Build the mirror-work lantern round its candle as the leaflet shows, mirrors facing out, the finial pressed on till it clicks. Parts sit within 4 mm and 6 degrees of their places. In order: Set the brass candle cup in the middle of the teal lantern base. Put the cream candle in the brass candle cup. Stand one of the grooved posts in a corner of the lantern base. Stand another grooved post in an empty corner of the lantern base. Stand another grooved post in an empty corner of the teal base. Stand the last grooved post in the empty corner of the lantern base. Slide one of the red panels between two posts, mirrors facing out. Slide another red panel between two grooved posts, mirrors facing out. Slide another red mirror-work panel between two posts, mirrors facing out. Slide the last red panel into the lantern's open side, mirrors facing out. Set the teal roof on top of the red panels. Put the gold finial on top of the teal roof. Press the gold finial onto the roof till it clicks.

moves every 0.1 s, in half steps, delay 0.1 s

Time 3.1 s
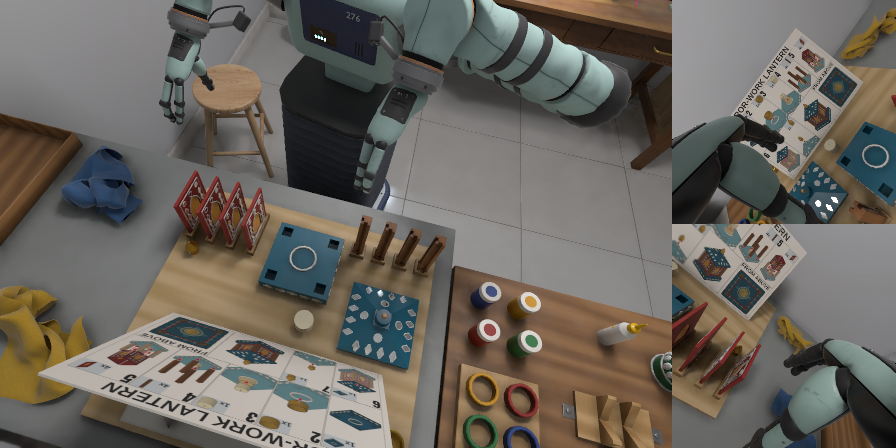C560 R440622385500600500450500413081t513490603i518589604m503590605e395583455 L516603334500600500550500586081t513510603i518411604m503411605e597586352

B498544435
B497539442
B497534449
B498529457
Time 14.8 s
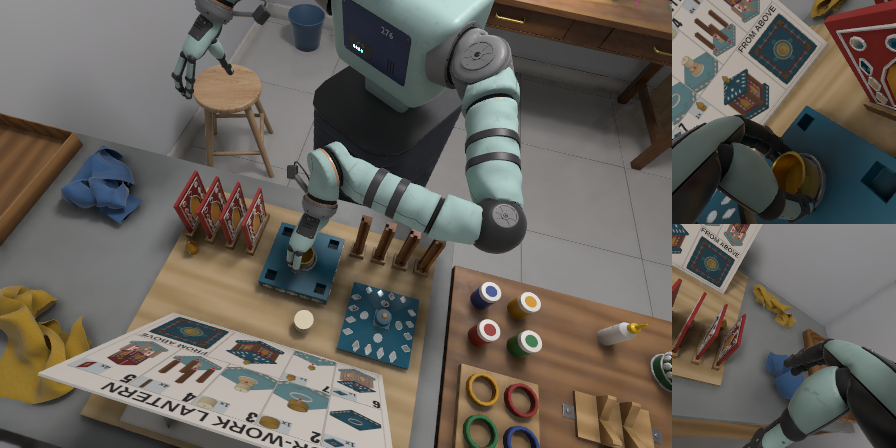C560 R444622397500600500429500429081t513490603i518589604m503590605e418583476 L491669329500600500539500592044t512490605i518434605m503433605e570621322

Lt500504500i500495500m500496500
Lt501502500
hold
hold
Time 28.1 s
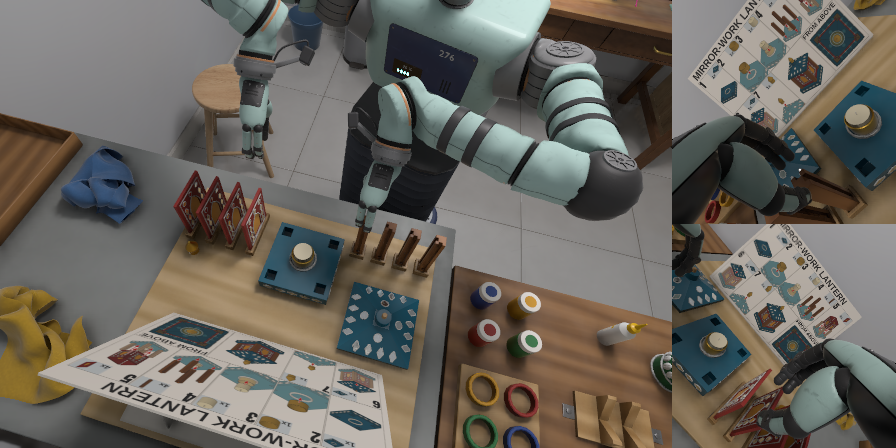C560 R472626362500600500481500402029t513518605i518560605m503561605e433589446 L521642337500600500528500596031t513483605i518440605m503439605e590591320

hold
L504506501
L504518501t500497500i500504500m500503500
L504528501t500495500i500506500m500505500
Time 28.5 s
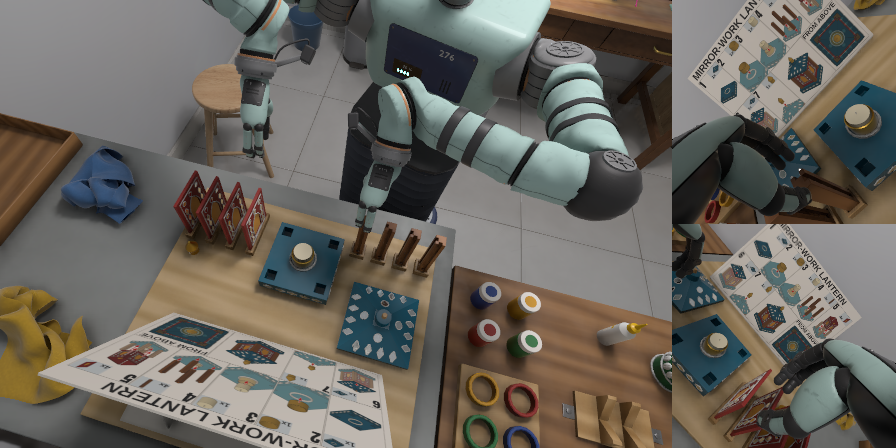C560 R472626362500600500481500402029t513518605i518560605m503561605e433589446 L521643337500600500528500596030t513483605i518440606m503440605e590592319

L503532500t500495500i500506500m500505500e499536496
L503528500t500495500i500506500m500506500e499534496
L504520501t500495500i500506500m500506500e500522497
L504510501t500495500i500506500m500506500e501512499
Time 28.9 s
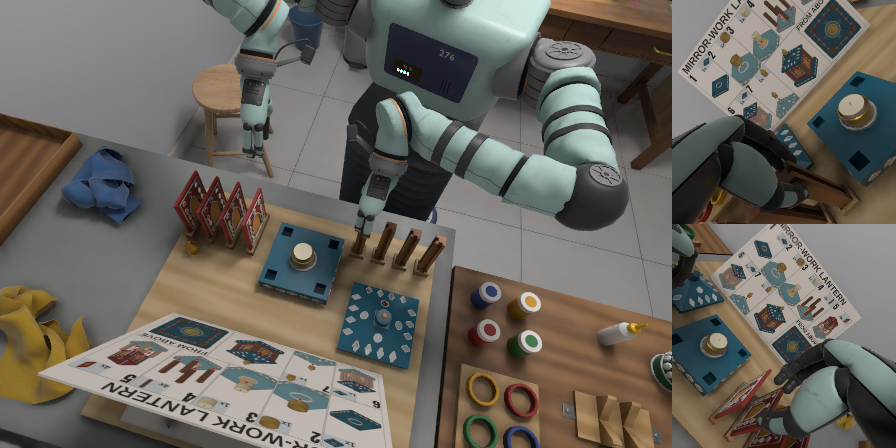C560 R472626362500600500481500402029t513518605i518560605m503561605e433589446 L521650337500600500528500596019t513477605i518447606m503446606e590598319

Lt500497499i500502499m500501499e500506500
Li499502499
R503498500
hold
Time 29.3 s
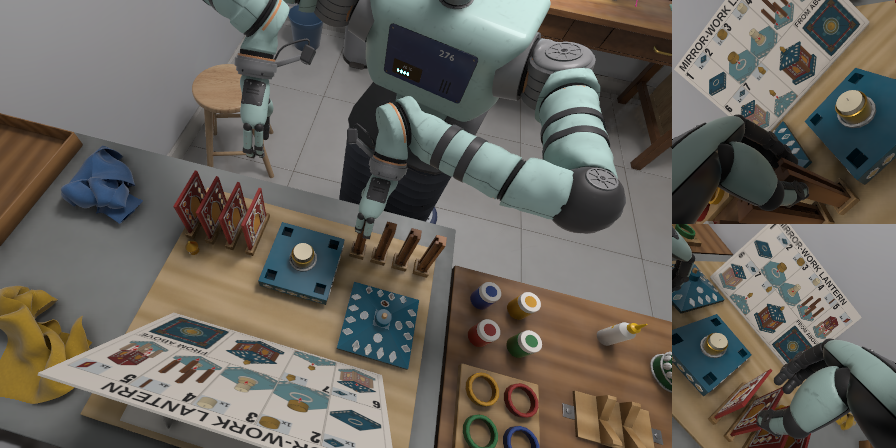C560 R472626363500600500481500402029t513518605i518560605m503561605e433589446 L521651337500600500528500596018t513477605i518448606m503447605e590598319

hold
L501482501
L501466501
L494450503
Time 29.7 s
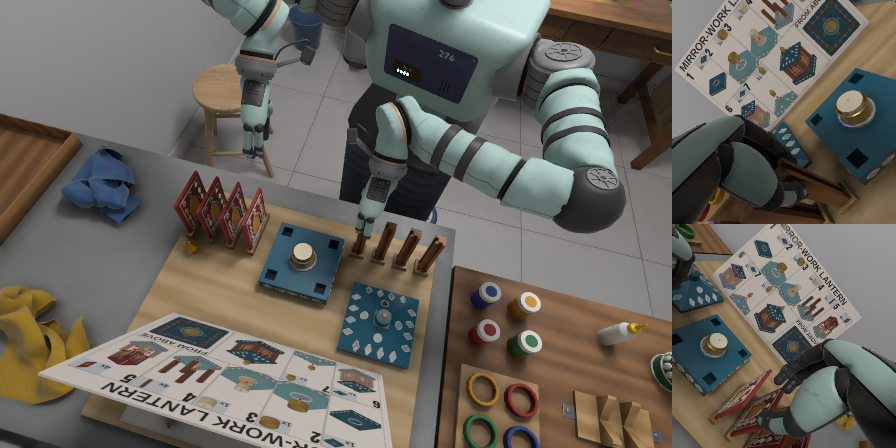C560 R472626362500600500481500402029t513518605i518560605m503561605e433589446 L521649337500600500528500596018t512477605i517448606m503447605e590595319

L480440503
L456456504500498500500e463484514
L439482503e446506516
L449500502e455514513
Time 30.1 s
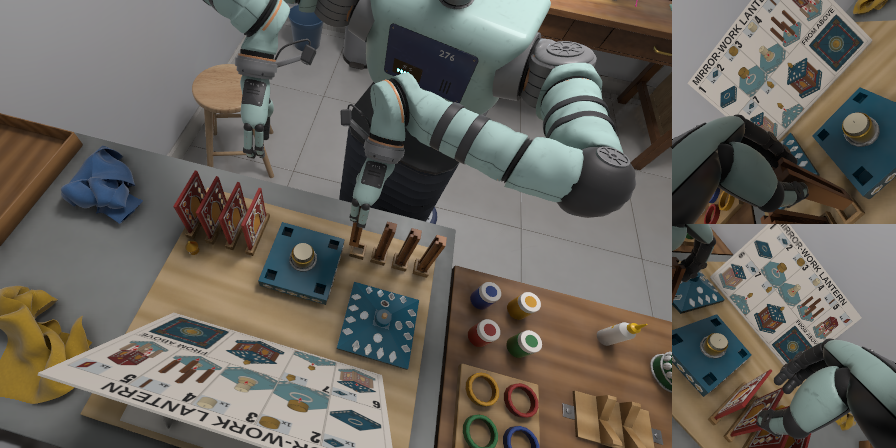C560 R472626362500600500481500402029t513518605i518560605m503561605e433589446 L514640337501600500527500596018t512477605i517448606m503447605e582590322

L469508502e472518508
L487504501499500501500e484514504
hold
hold
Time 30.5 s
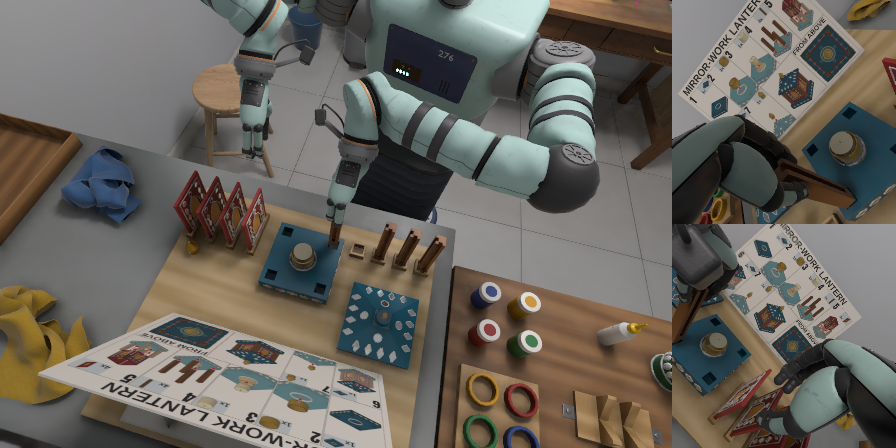C560 R472626362500600500481500402029t513518605i518560605m503561605e433589446 L507641337501600500526500596018t512477605i517448606m503447605e578592323

hold
L501500501
L501504499
L501504499
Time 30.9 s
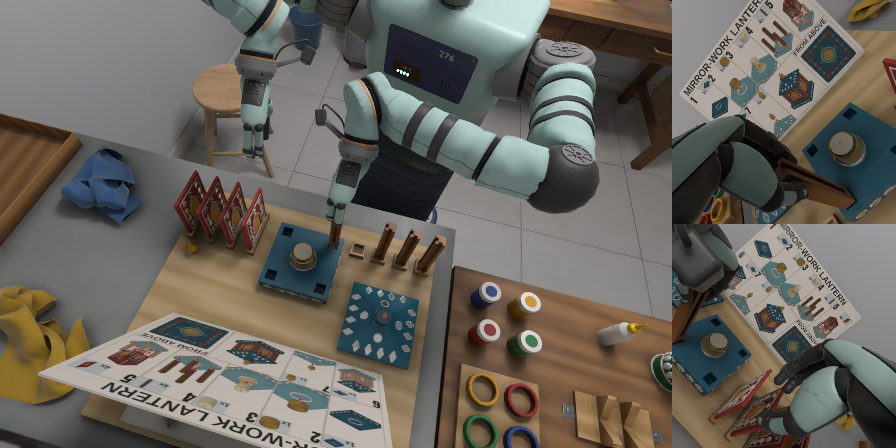C560 R472626362500600500481500402029t513518605i518560605m503561605e433589446 L507642337500600500527500596018t512477605i517448606m503447605e578593323

L501504499
L503508500
L503510500
L503510500
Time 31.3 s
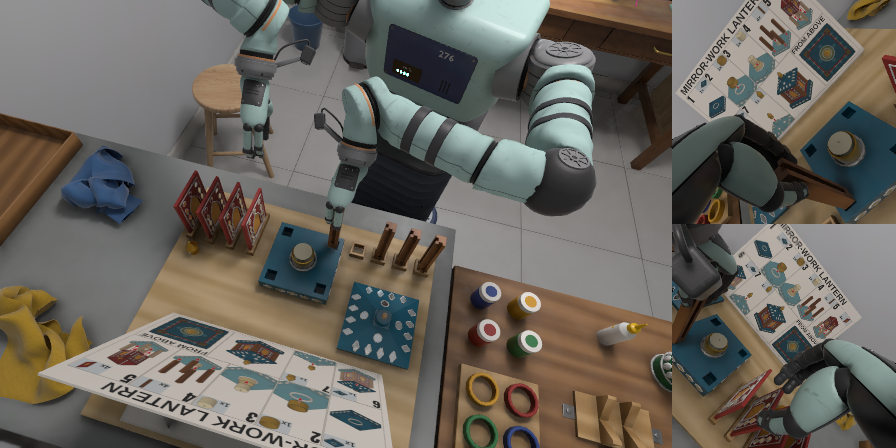C560 R472626362500600500481500402029t513518605i518560605m503561605e433589446 L507644337500600500527500596018t512477605i517448606m503447605e578594323

L504510501
L503510503
L503510503
L503510503
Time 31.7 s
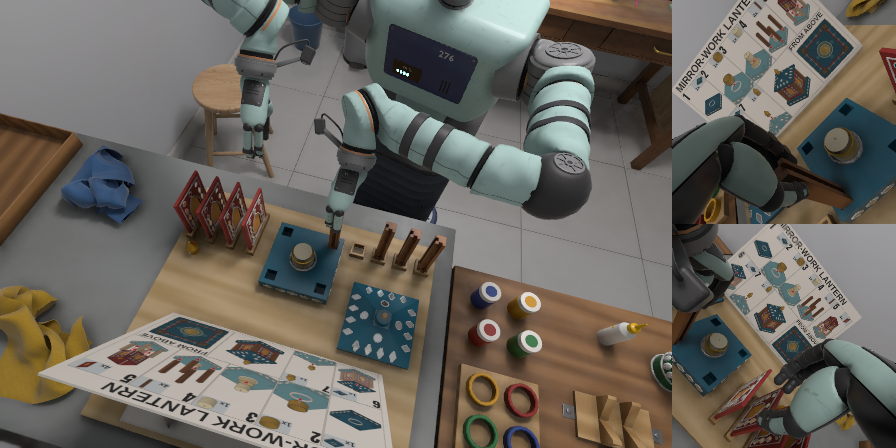C560 R472626362500600500481500402029t513518605i518560605m503561605e433589446 L507647337500600500527500596018t512477605i517448606m503447605e578596323

L503510503
L503506503
hold
hold
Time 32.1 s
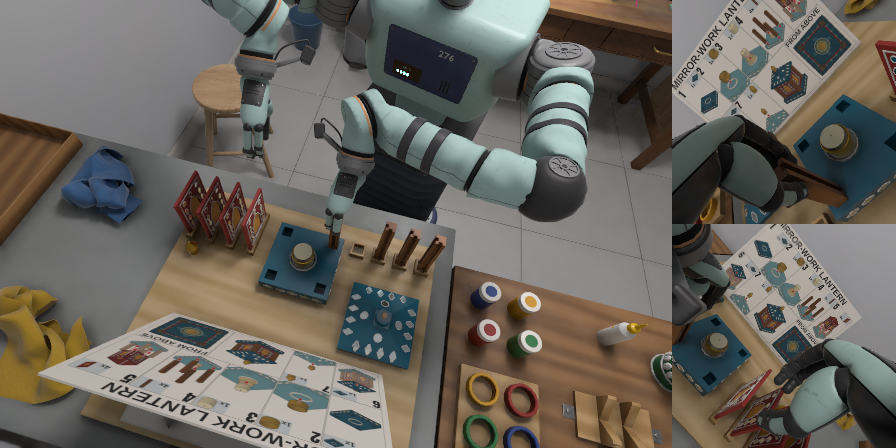C560 R472626362500600500481500402029t513518605i518560605m503561605e433589446 L507649337500600500527500596018t512477605i517448606m503447605e578597323

hold
Lt500498499i500501499
Lt501500500i500501500
Lt500501500i500499500m500499500
Lt500502500i500498500m500498500
Lt500502500i500497500m500497500
Lt500503500i500497500m500496500
Li500494500m500496500
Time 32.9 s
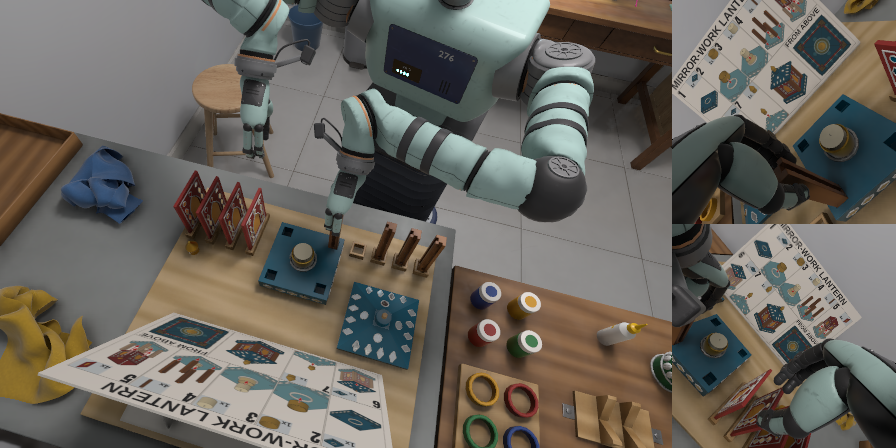C560 R472626362500600500481500402029t513518605i518560605m503561605e433589446 L507649337500600500527500596023t512480604i517445606m503444605e578597323

Lt500501500i500496500
hold
hold
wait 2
L503486500
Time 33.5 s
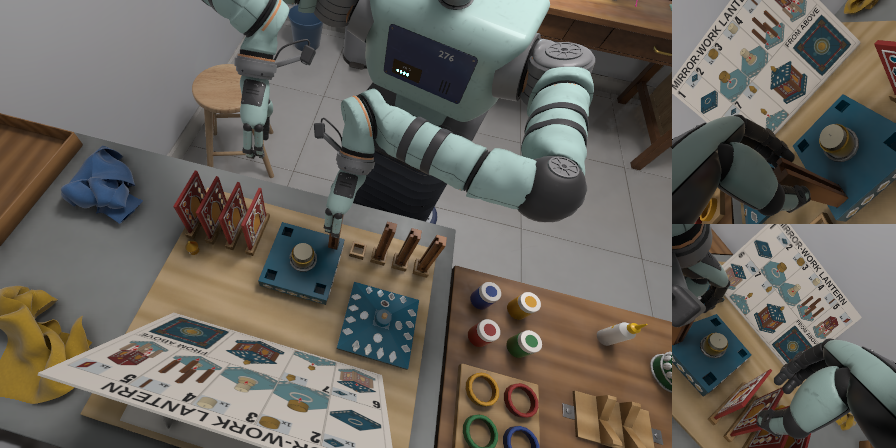C560 R472626362500600500481500402029t513518605i518560605m503561605e433589446 L507649337500600500527500596028t512481604i517441606m503441605e578597323

L503472500
L504454501
L511440500e510468502
L531448498
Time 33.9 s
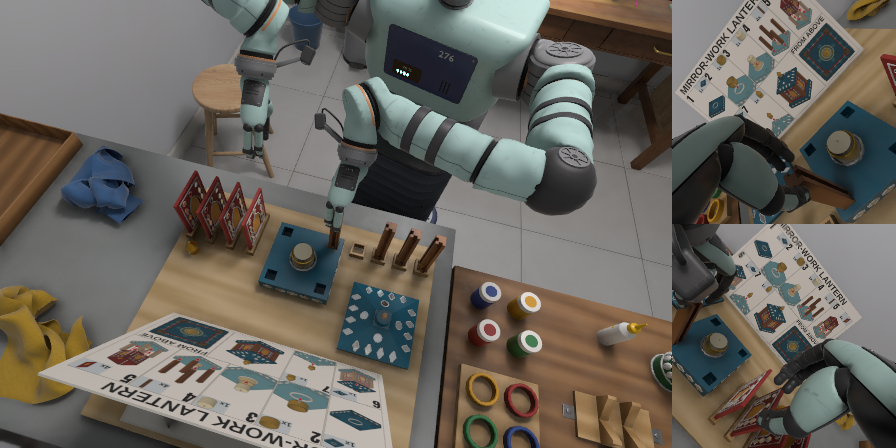C560 R472626362500600500481500402029t513518605i518560605m503561605e433589446 L508640337500600500527500596028t512481604i517441606m503441605e579591323

L552464494t500501500i500499499m500498500
L574484490
L589500489500502500500i500499500
L586514488e577518481
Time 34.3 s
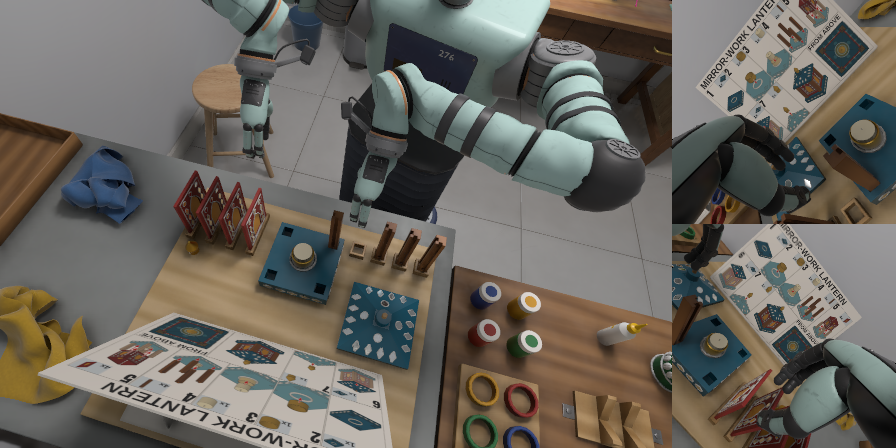C560 R472626362500600500481500402029t513518605i518560605m503561605e433589446 L525637335499600499528501596030t512482604i517440605m503440605e593587320

L572522491
L544524494501500499500
L520520497
L507512502
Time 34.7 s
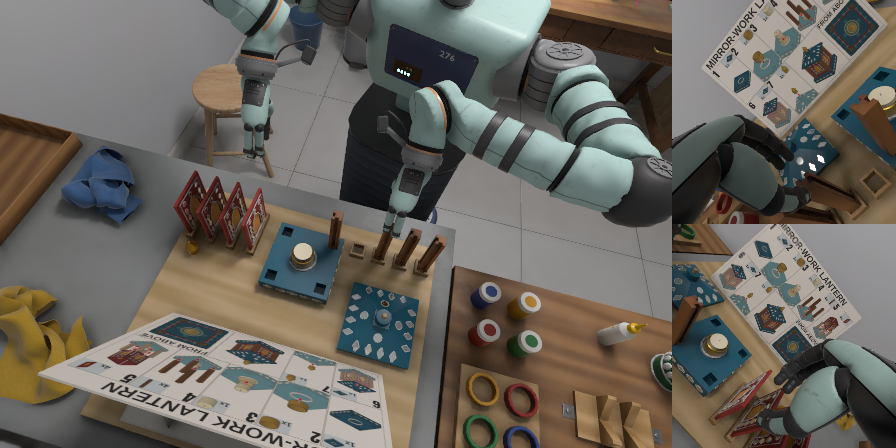C560 R473626362500600500481500402029t513518605i518560605m503561605e433589446 L533641333499600500528500596030t512482604i517440605m503439605e603591318

hold
hold
hold
L501506501
L501516501t500497500i500503500m500502500
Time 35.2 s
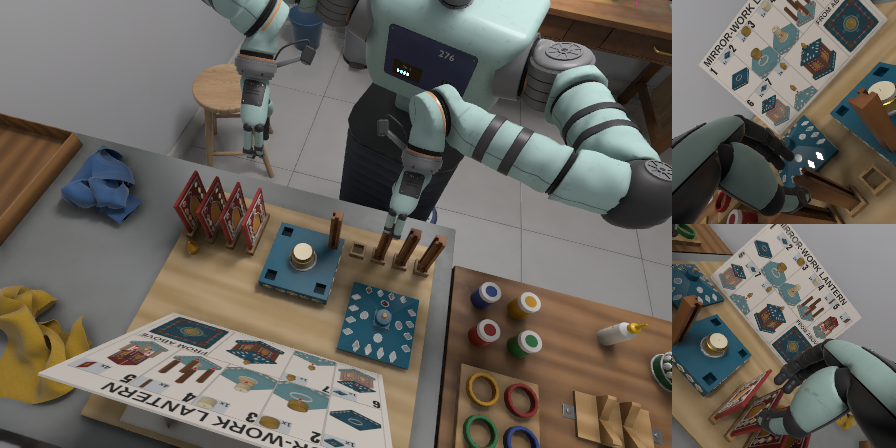C560 R472626362500600500481500402029t513518605i518560605m503561605e433589446 L533642333500600500528500596030t512482604i517440605m503439605e603592317

L501526501t500495500i500506500m500505500
L501532501t500495500
L501528501t500495500i500506500m500505500
L501520501t500496500i500506500m500505500
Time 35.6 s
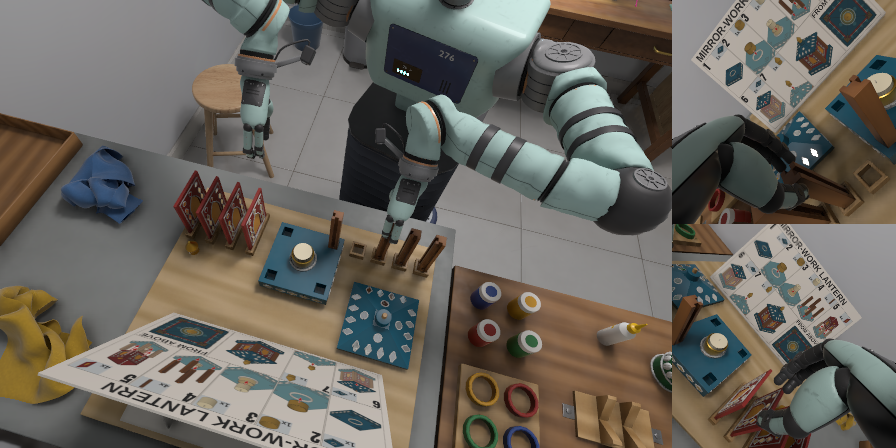C560 R472626362500600500481500402029t513518605i518560605m503561605e433589446 L533649333500600500528500596021t512477604i517445606m503444605e602597317

L501510501t500498500i500506500m500505500
Lt500499500i500502499m501500500
Lt501497499i500502499m500499500
hold
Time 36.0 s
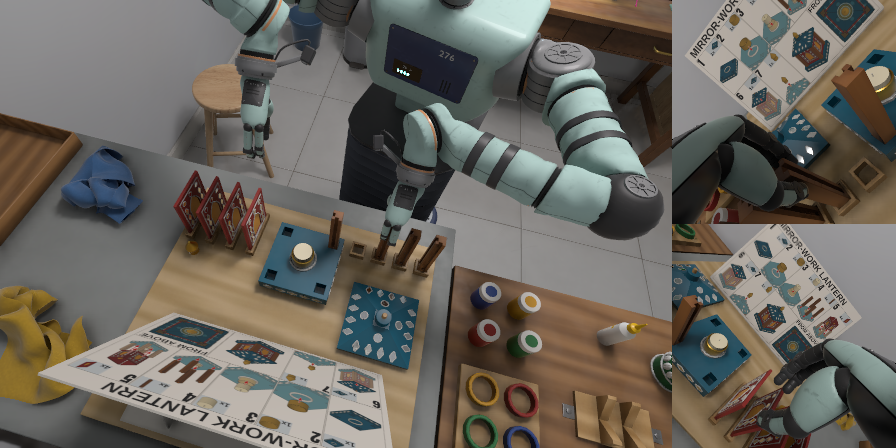C560 R472626362500600500481500402029t513518605i518560605m503561605e433589446 L533651333500600500528500596018t512478605i518448606m504447605e602598317

Lt501496499
hold
L503496503
L503486503
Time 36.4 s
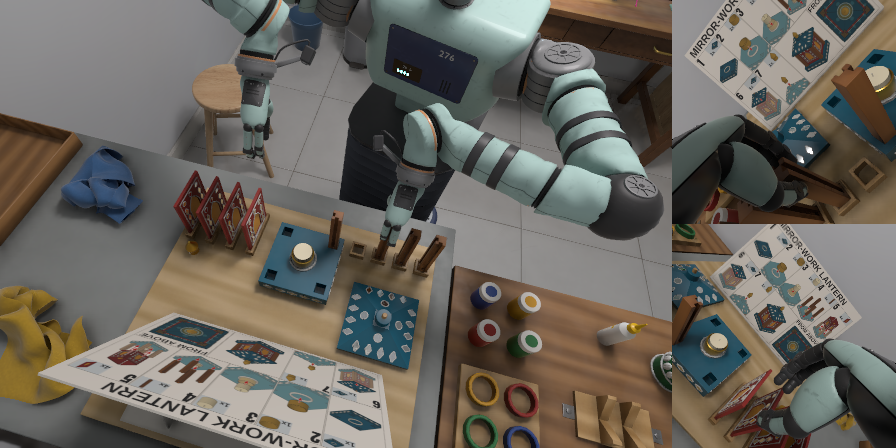C560 R472626362500600500481500402029t513518605i518560605m503561605e433589446 L533651333500600500528500596018t513477605i518447606m503446605e602598317

L501472501
L499456499500504500500
L496448496500510500500e510490502
L485456490500524500500e513514499
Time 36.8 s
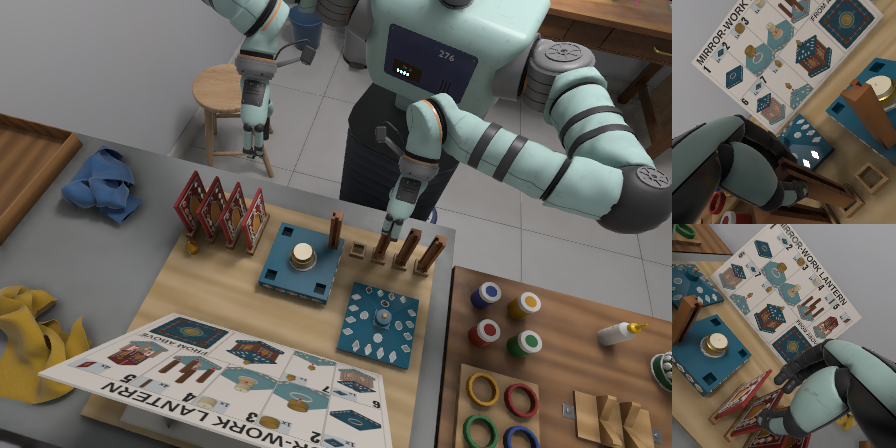C560 R472626362500600500481500402029t513518605i518560605m503561605e433589446 L532643333500600500531500595018t513477604i518447606m503446605e604594317

L472472483500538500500
L466486477500550500500
L464496474499556501500
L459498473500558503500
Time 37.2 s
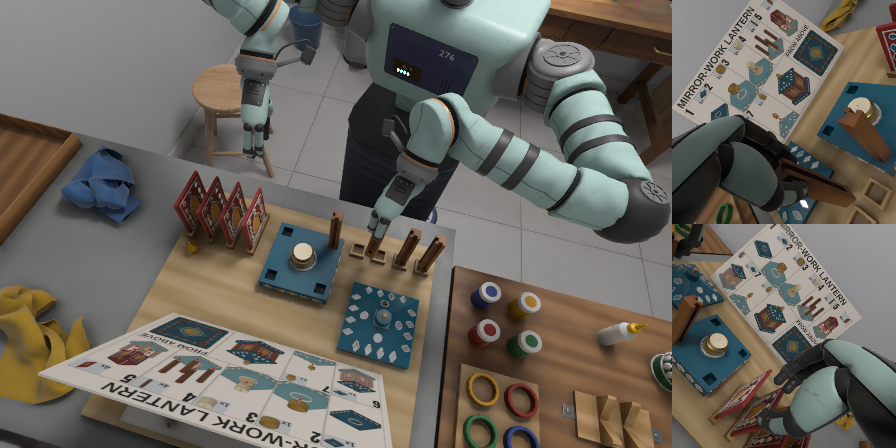C560 R472626362500600500481500402029t513518605i518560605m503561605e433589446 L524639328501600500563499578018t513477604i518447606m503446605e607604316

L458496474500558503500
L458498474499558501500
L458498474499558501500
L459498475500560503500
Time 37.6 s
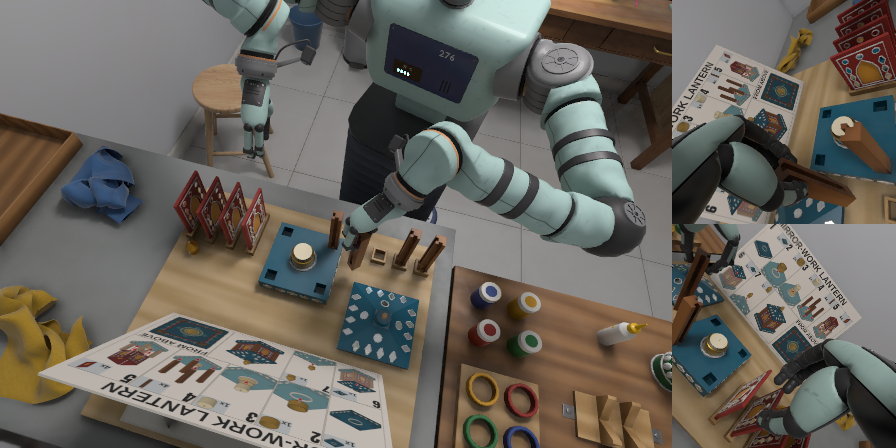C560 R472626362500600500481500402029t513518605i518560605m503561605e433589446 L515639322501600500590499543018t513477604i518447606m503446605e606613317

L459498475500560503500
L461498474500558503500
L462502475499556501500
L466504480499552501500
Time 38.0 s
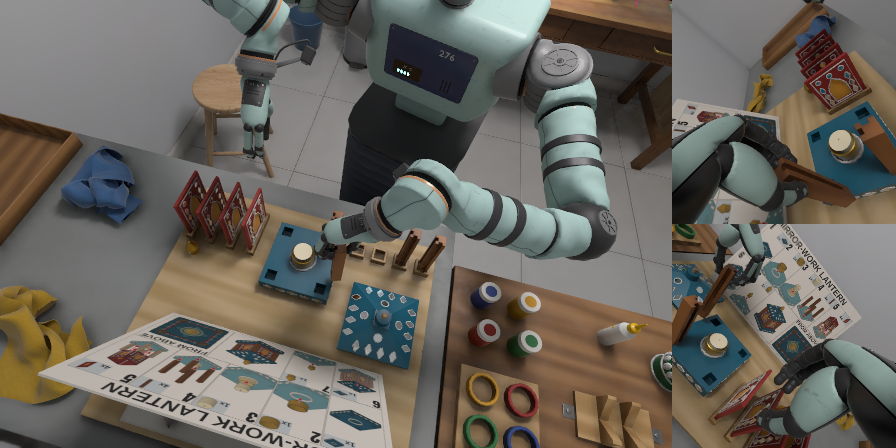C560 R472626362500600500481500402029t513518605i518560605m503561605e433589446 L505640315501600500600499499018t513477604i518447606m503446605e598618318

L473502484499546501500
L485502490499534501500
L493502496499520501500
hold
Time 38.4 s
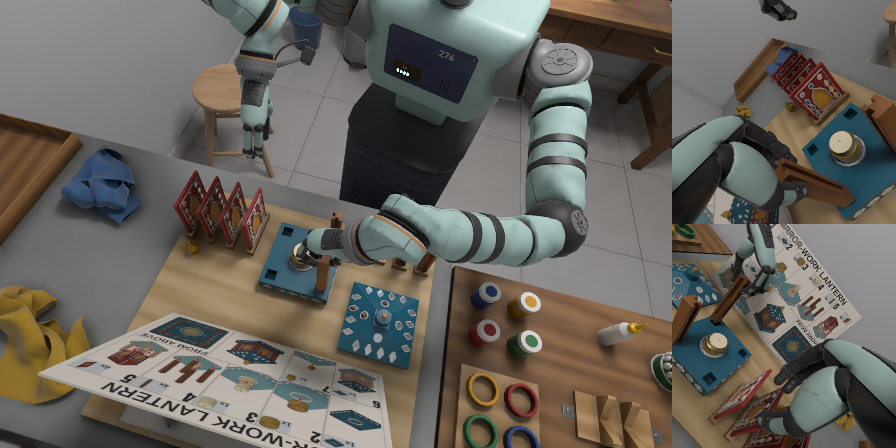C560 R472626362500600500481500402029t513518605i518560605m503561605e433589446 L501641313500600500596500473018t513477604i518447606m503446605e591619319

hold
L503498503500500500500
L501498501
hold
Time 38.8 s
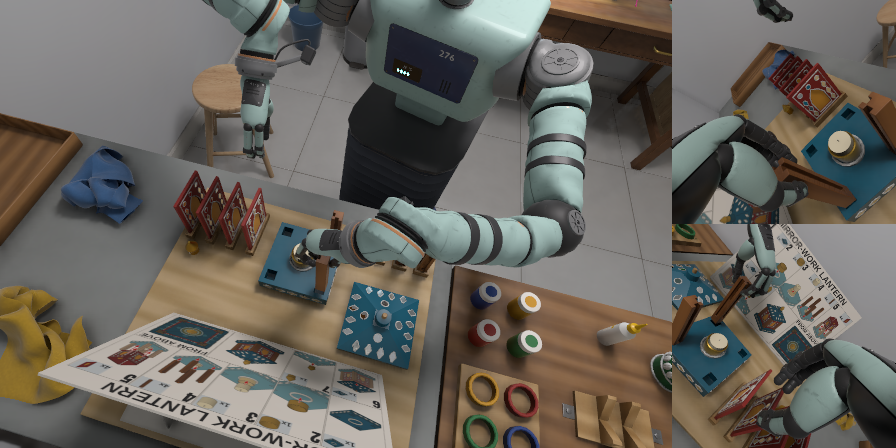C560 R472626362500600500481500402029t513518605i518560605m503561605e433589446 L501641313500600500596500472018t513477604i518447606m503446605e590619319

hold
L503500500500498500500
L501502499500496500500
L499502499500494500500
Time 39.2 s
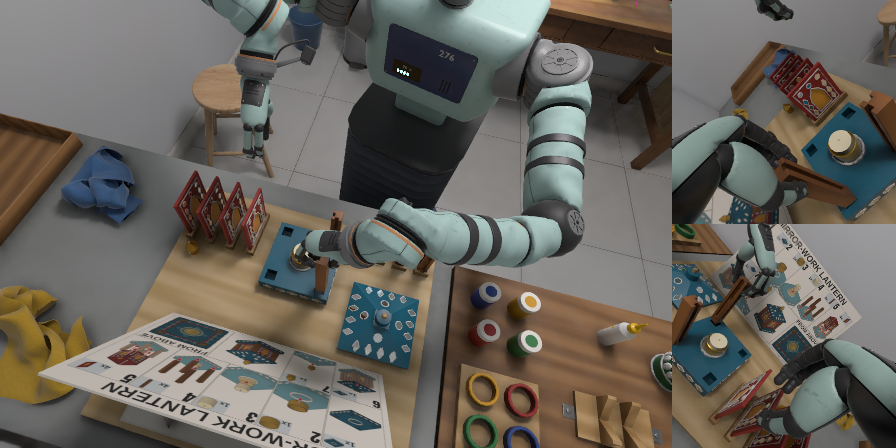C560 R472626362500600500481500402029t513518605i518560605m503561605e433589446 L501642312500600500596500473018t513477604i518447606m503446605e590619320

L499504499500494500500
L500508500
L501510501
L503508503
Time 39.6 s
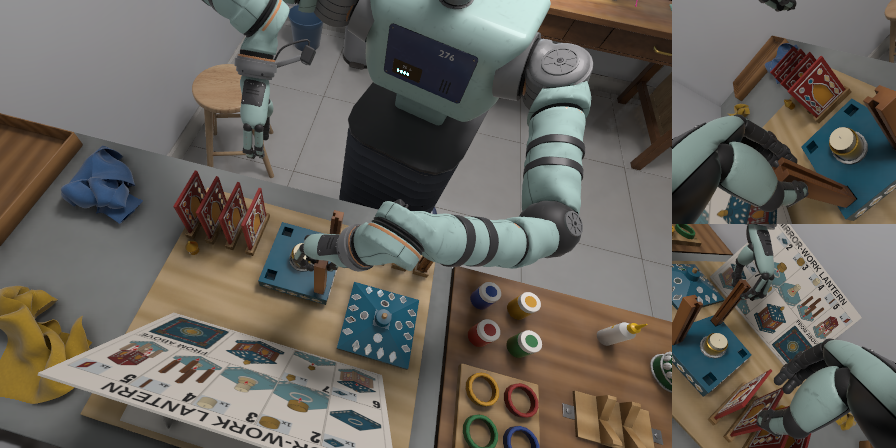C560 R472626362500600500481500402029t513518605i518560605m503561605e433589446 L500644312500600500597500476018t513477604i518447606m503446605e590620320

L503508503
L503510503
L504510504
L504510504
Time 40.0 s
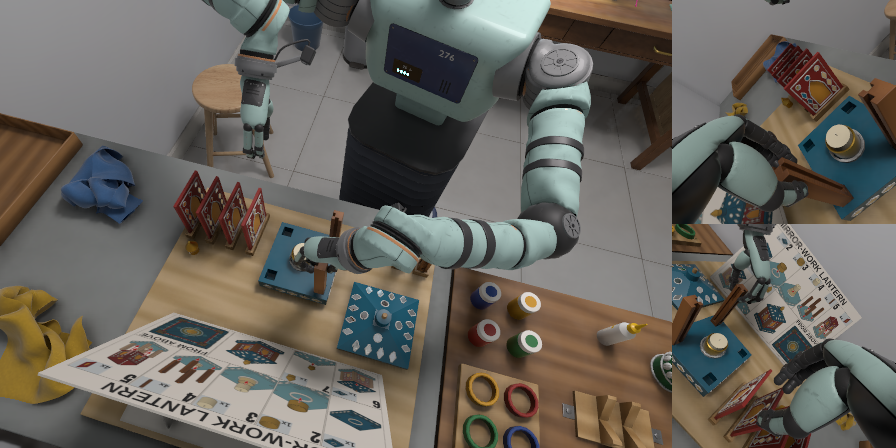C560 R472626362500600500481500402029t513518605i518560605m503561605e433589446 L500647312500600500597500476018t513477604i518447606m503446605e591622320

L504510504
hold
hold
hold
Lt500499500i500501500
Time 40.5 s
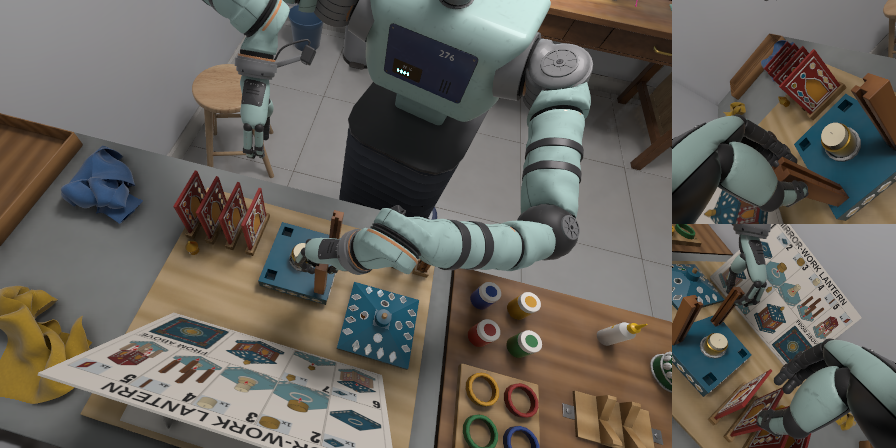C560 R472626362500600500481500402029t513518605i518560605m503561605e433589446 L500649313500600500597500476019t512477605i518447606m503445605e591623320

Lt500499500i500501500
Lt500501500i500499500m500499500
Lt500502500i500498500m500498500
Lt500503500i500497500m500497500
Lt500503500i500497500m500496500
Li500495500
hold
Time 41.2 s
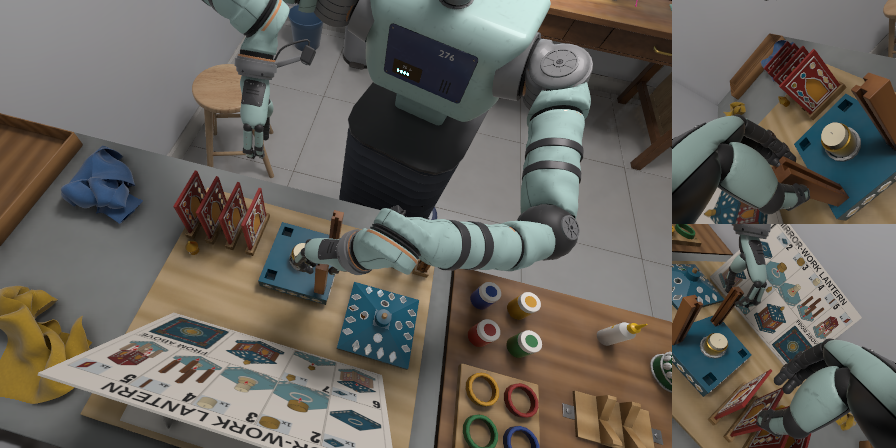C560 R472626362500600500481500402029t513518605i518560605m503561605e433589446 L500649313500600500597500476026t512480605i518443606m503441605e591623320

hold
hold
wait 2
R504496501501500499500
R508496500500500494500
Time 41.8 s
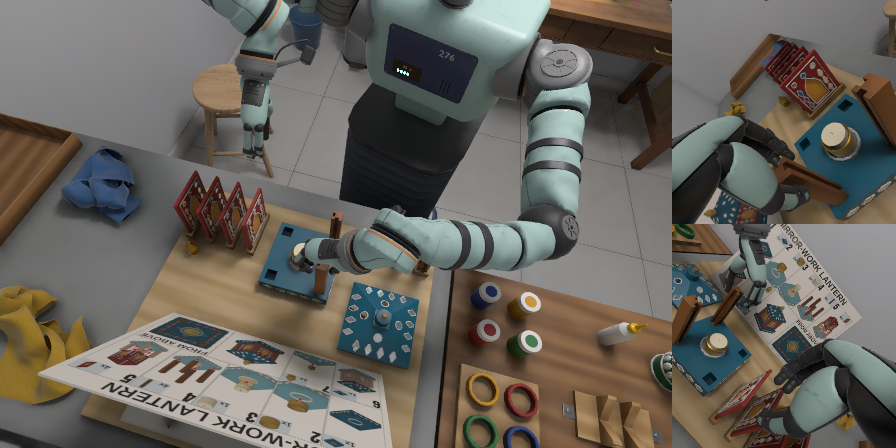C560 R473626362500600500481500402029t513518605i518560605m503561605e433589446 L500649313500600500597500476028t512481605i518440606m503441605e591623320

R517498500499502487500
R528498500500504477500e497504497
R541494499500506466500e499502496
R551488498501508458500e499504496
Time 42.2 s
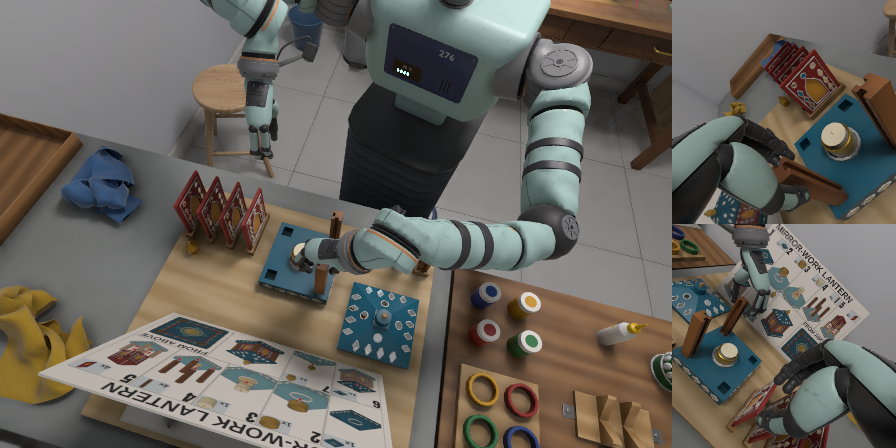C560 R479626362517598500479504402029t513518605i518560605m503561605e433589446 L500649313500600500597500476028t512481605i518440606m503441605e591623320

R558482497502512448500e497508497
R567474497504516435500e499510496
R572462497508520425500e497512497
R572448494513522415500e497512497
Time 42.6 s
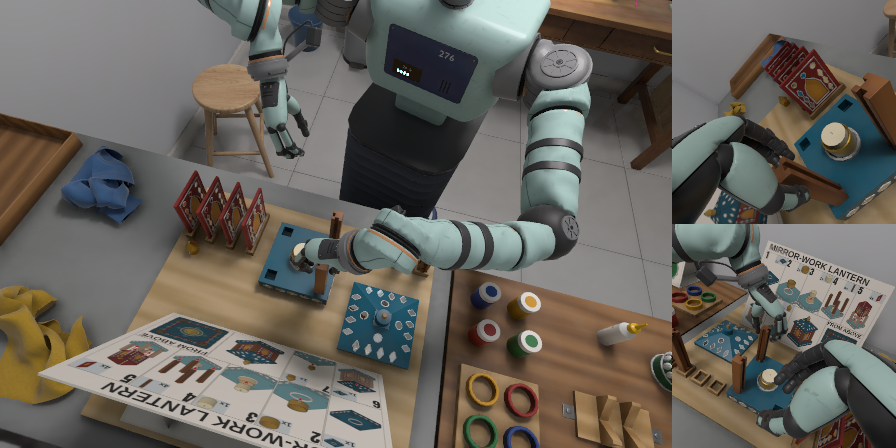C560 R494620361560580499472520406030t513518605i518560605m503561605e433591445 L500649313500600500597500476028t512481605i518440606m503441605e591623320

R568430490515526407500e497514497
R558414485523532397500e497516497
R541400479528534389500e499514499 Le494508503
R519390471534536380500e497514500
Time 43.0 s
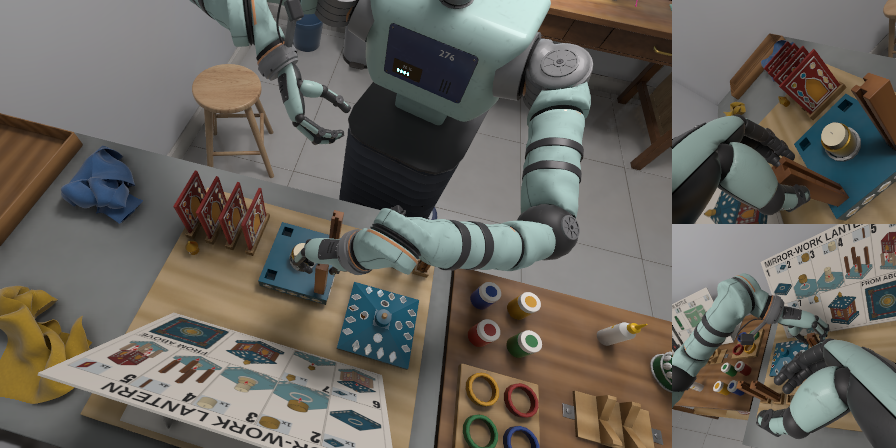C560 R508600357598517488481555419030t513518605i518560605m503561605e433592445 L500648313500600500597500476028t512481605i518440606m503441605e591624320

R492386463541538373500e497520497
R464390454549538369500e496520499
R436406448553538365500e497518497
R410426445556536359500e497520497
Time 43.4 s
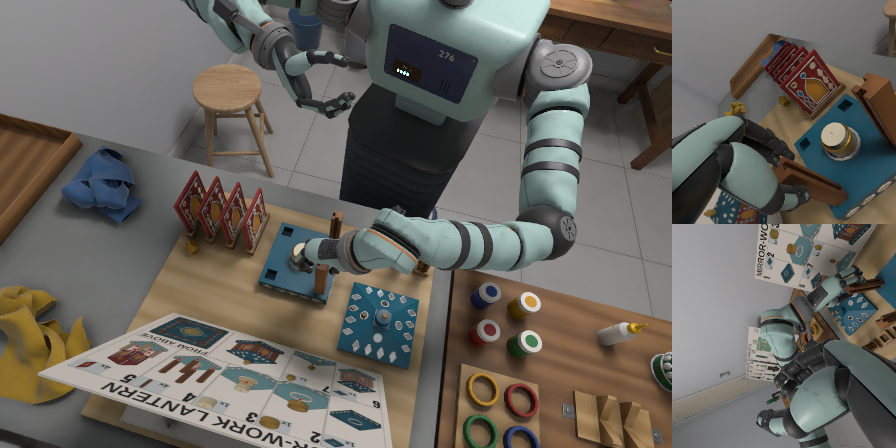C560 R499574346565441452530578445030t513518605i518560605m503561605e432595445 L500649313500600500597500476028t512481605i518440606m503441605e591624320

R393454448557534358500
R390482453560532358500
R406500463560530358500
R427518476557528361500e502488493
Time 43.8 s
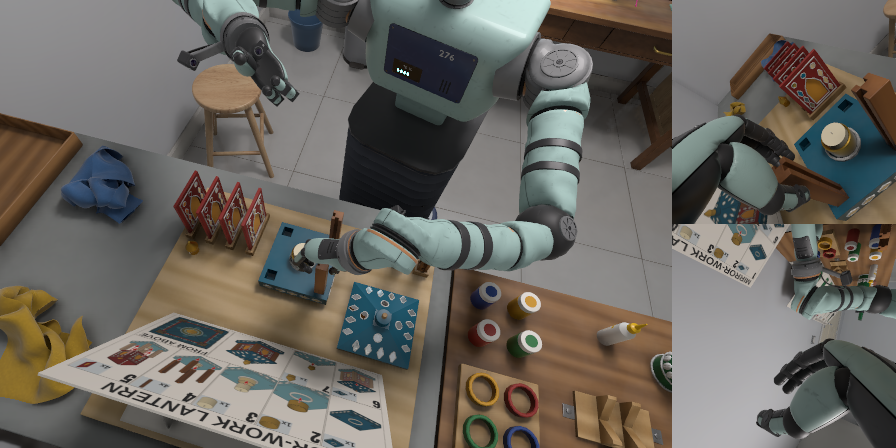C560 R473569334479449417585533458030t513518605i518560605m503561605e432597445 L500649313500600500597500476028t512481605i518440606m503441605e591624320

R446536491554528366500e503484492
R462552504554530375500e504482490
R476564515553534382500e504482490
R488566525551536392500
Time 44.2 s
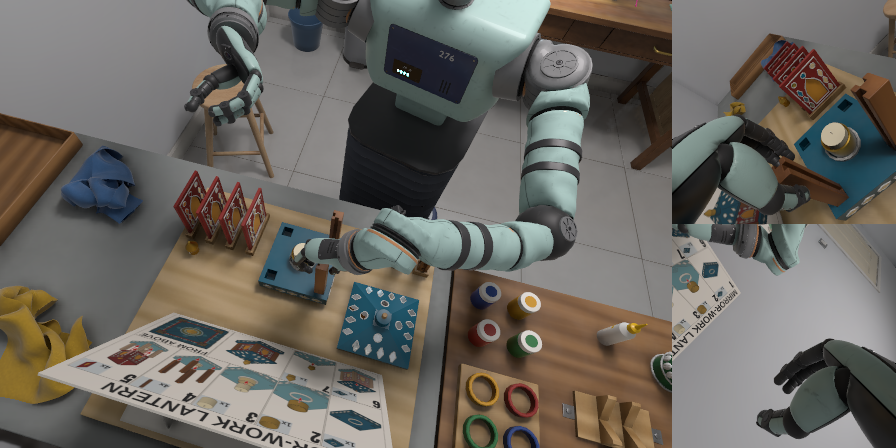C560 R463584334445527421573470439030t513518605i518561605m503561605e433593444 L501649313500600500597500476028t512481605i518440606m503441605e591624320

R502564537549536402500
R513560545546538413500
R519554548545538426500
R523546550543536436500e503488489
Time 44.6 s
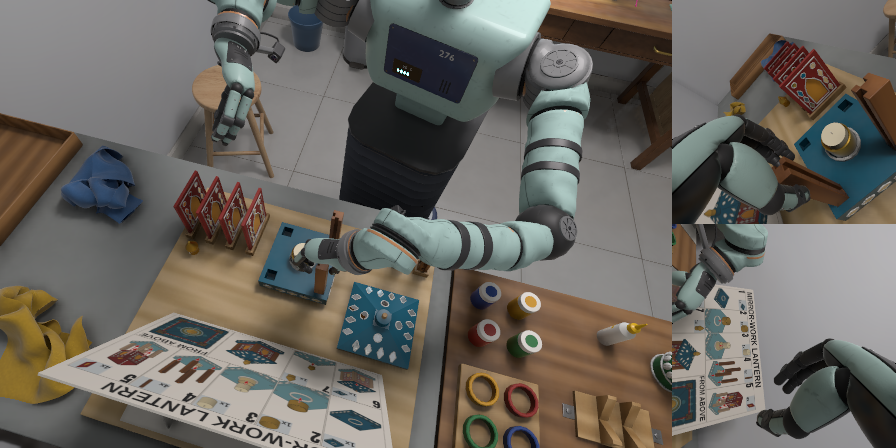C560 R465600344465582455526463411030t513518605i518561605m503561605e434589444 L500649313500600500597500476028t512481605i518440606m503441605e591624320

R525536551540534447500e502494487
R525528548537532458500e503492489 Le499500501
R522520546532528467500e503494492
R518514538526522475500e501494496
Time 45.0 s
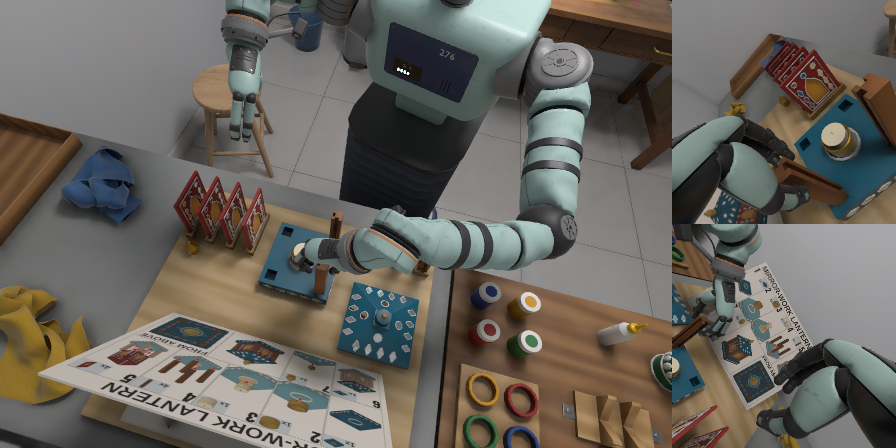C560 R470608356489598486494485401030t513518605i518561605m503561605e434587443 L501649313500600500597500476028t512481605i518440606m503441605e591624320

R515508530520518480500e503494494
R514504526517514486500e502496493
R510504519511510492500
R506496509504504496500
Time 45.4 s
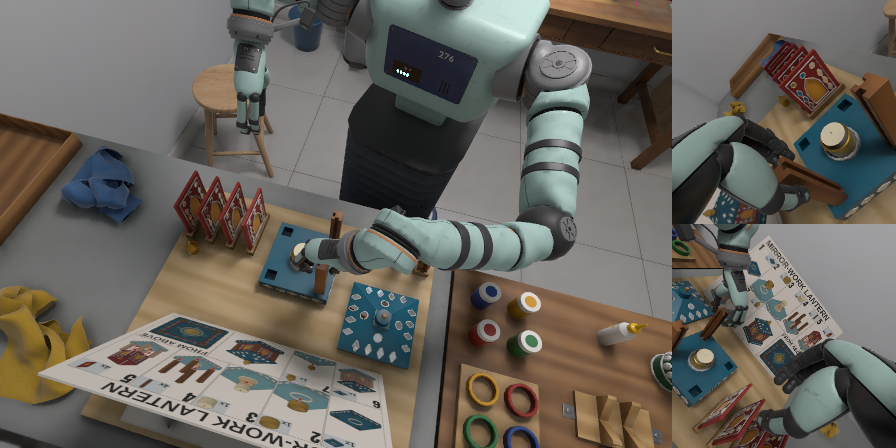C560 R472610362499600499481499402030t513518605i518561605m503561605e434585443 L500648313500600500597500476028t512481605i518440606m503441605e591624320

hold
hold
hold
R514502495 L501486501
R528508489 L504474501
